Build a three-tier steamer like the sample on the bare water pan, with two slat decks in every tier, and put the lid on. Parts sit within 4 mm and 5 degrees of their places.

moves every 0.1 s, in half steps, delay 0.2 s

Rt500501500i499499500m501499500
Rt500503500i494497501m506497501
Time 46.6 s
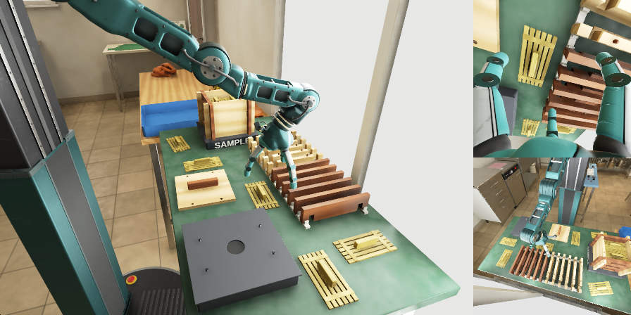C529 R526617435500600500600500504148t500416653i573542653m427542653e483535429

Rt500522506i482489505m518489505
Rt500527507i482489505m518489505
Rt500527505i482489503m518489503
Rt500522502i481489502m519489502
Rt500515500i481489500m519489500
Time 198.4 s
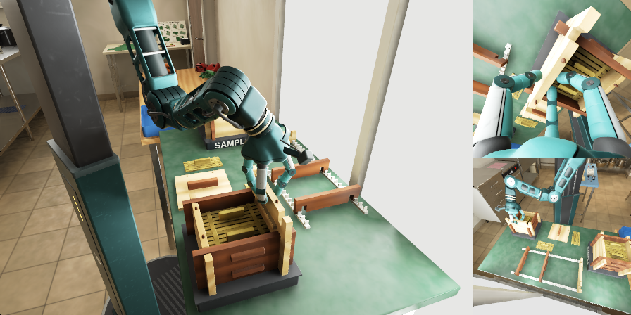C529 R512592375502600499404501473026t500472652i516509652m484509652e456558419

R506440526509492506500
R513430553514484510500
R521452588511478505500
R524486616505476497500
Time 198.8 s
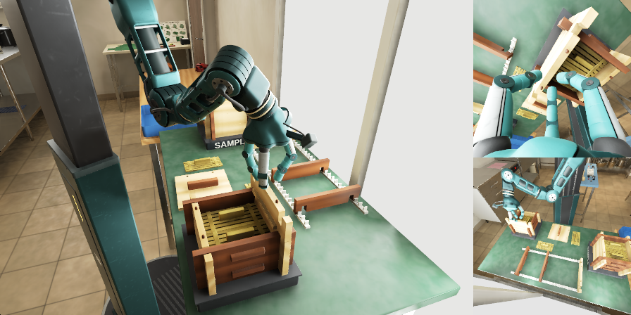C529 R512584377500600501404500471026t500472652i515509652m484509652e459556417

R523516628501470496500
R521532629497462497500
R521538627497456497500
R520538625497454497500
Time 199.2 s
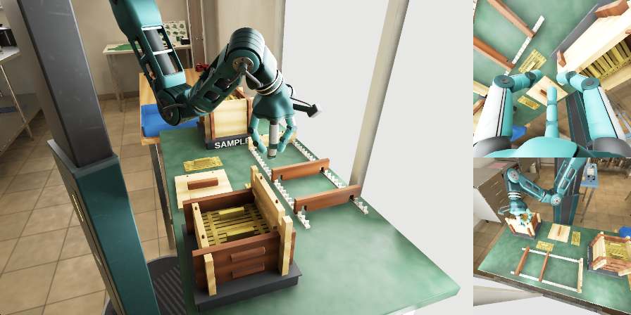C529 R518580403499600504413501450026t500472652i515509652m484509652e461558425

R520538623497452497500
R520538623498452500500
R518540624500450500500
R518544622500450498500
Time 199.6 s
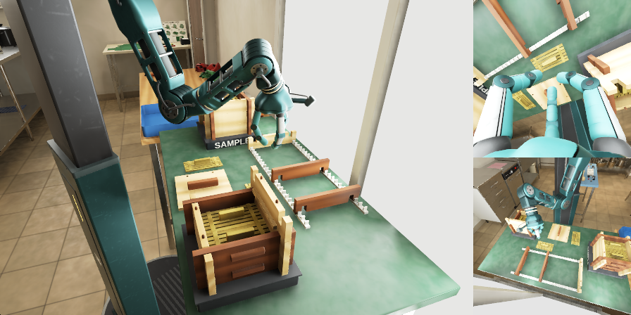C529 R522588430499600500436500423026t500472652i515509652m484509652e459563438

R518546622500452498500
R518546622502454499500
R519542620503454497500
R520540623503454495500
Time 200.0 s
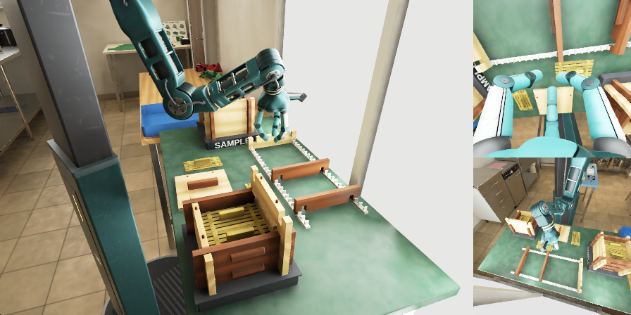C529 R526596454499600499464499407026t500472652i515509652m484509652e459564447

R520538625502456490500
R518536624503460486500
R516538624504464484500
R517540618505466481500
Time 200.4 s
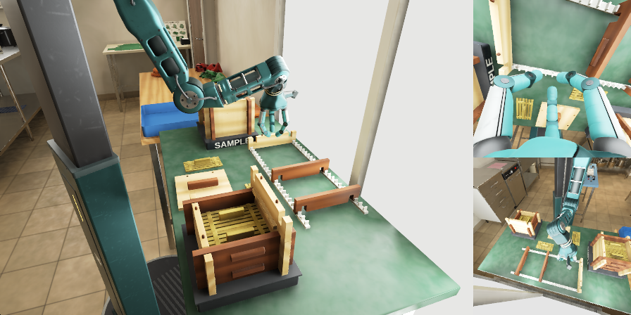C529 R530606484504600500501500400026t500472652i515509652m484509652e464562455

R516536601504472476500
R511528577504478476500
R506516541504488484500
R503506511504496493500
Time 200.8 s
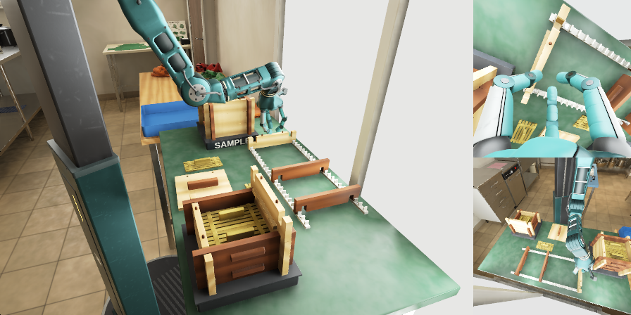C529 R533614508518598504525499403026t500472652i515509652m484509652e466560464

hold
hold
hold
hold
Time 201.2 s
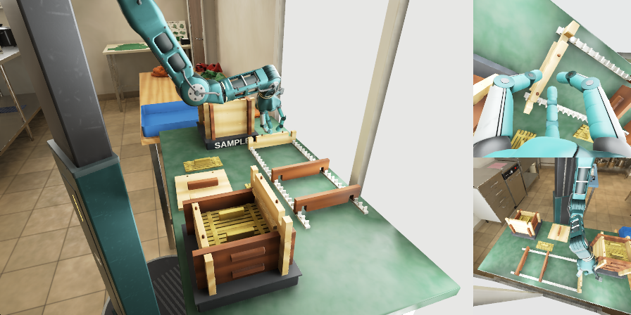C529 R534616511523597506528500404026t500472652i515509652m484509652e465560465

R502514499
R502526499
R500530498
R500526498
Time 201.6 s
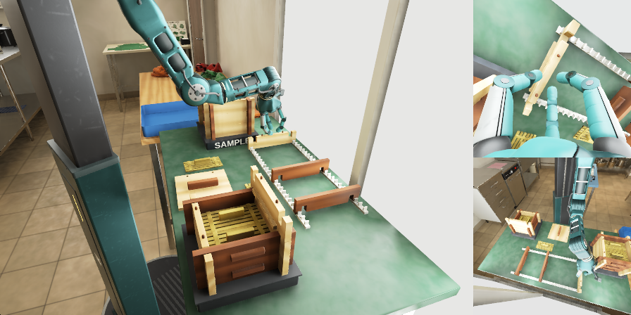C529 R534618511523597506528500404026t500472652i515509652m484509652e465560465

R500520500
R500514500
hold
hold
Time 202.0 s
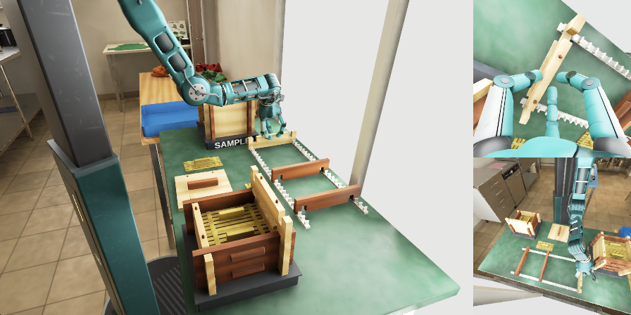C529 R535623511523597506528500404026t500472652i515509652m484509652e465560465

hold
Rt500511502i485491492m513492494
Rt500521493i484491491m516491491
Rt500528484i485491490m515491490
Rt500529483i489494494m515492489
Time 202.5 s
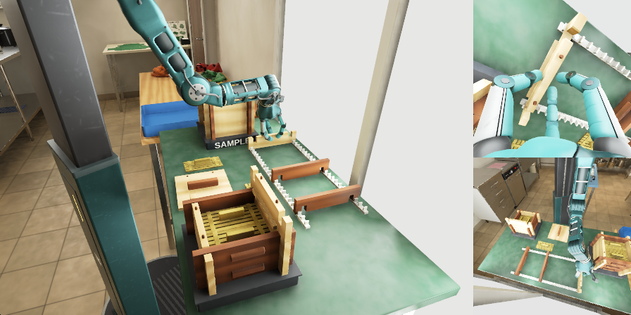C529 R535624511523597507528500404021t500474653i513507651m486508651e465560465

Rt500528484i486492489
Rm514492489
hold
hold
hold
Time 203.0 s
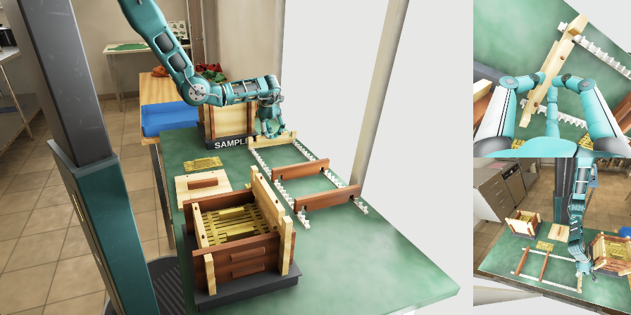C529 R534624511523597507528500404008t500479652i507504648m493504647e465560465

R500478500
R500456494501502502500
R494444466500510508500
R488442433498518516500
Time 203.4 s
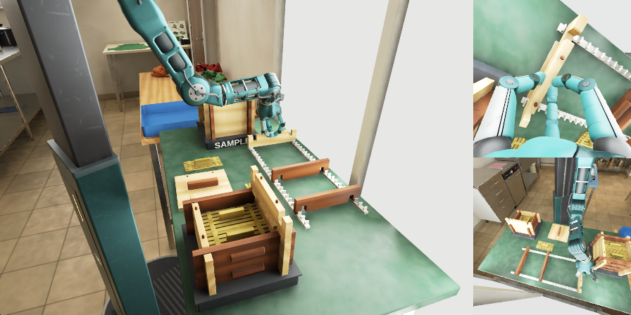C529 R534622511523597507528500404008t500479652i507504647m493504647e465560465

R482442407497526520500
R479446389497532522500
R478450383497536520500
R478452383498540516500
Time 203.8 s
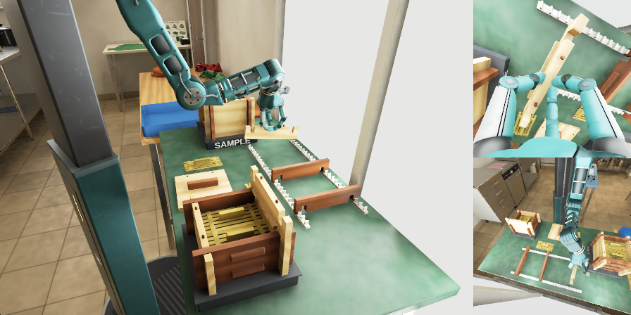C529 R531608495512599503513502401008t500479652i507504647m493504647e464562460

R476452383497542512500
R474454382496542507500
R472454382497544503500
R472454382498544500500
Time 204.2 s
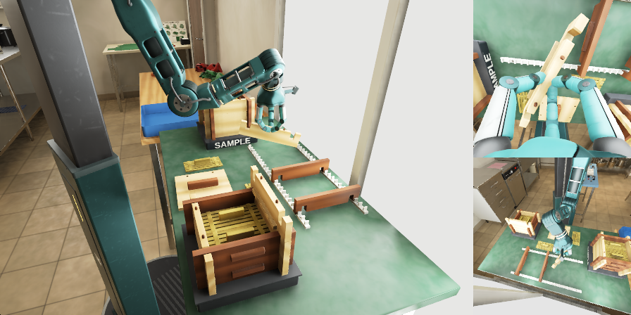C529 R526597469503600500483501401008t500479652i507504647m493504647e460563452

R472454382497544495500
R472454383496544491500
R470454383495544486500
R468454384494542484500
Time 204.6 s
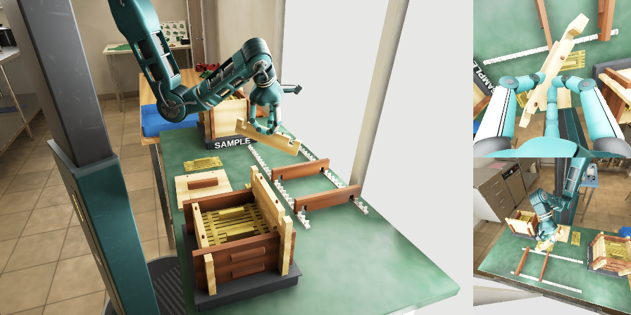C529 R521589447504600499456501410008t500479652i507504647m493504647e455565445

R463452385492540482500
R459454384493538480500
R453462385492538482500
R444472387493538488500
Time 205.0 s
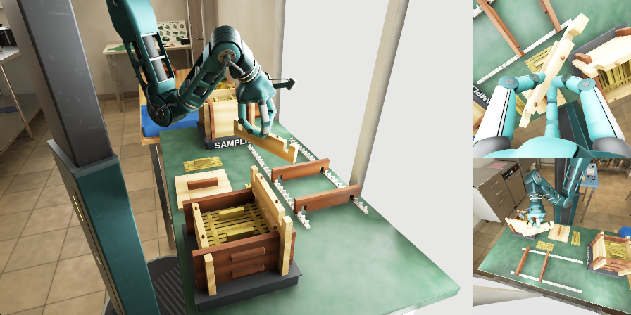C529 R513577419517598492429507430008t500479652i507504647m493504647e450566439

R437486391495536495500
R431498392498534500500
R427516397499532506500
R424534402501528511500
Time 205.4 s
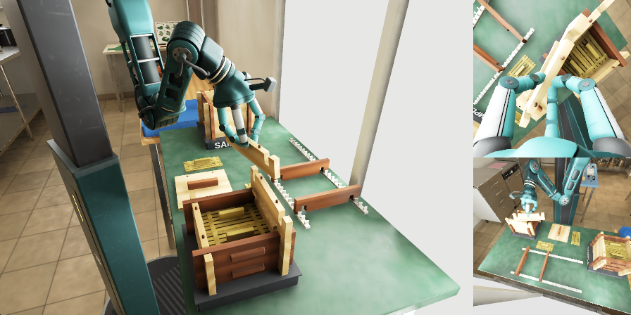C529 R500572395522596484413511452008t500479652i507504647m493504647e445566434

R422548408501522513500
R425554415499516512500
R435548430493510511500
R449538448490506508500
